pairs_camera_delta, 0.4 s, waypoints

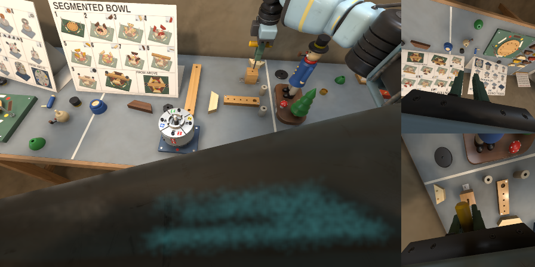R 210 -289 649, 2 50 87, -10 86 -50, 18. L -477 -98 319, -14 -7 99, -98 -14 -14, 21. Base. Head -15 60. Camera 542, 0 -50 -87

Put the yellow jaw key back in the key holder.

R: position x=+0 y=+3 z=+8 grip=-18 | L: position x=+0 y=+0 z=+0 | base forward=+0 left=+0 turn_left=+0.0
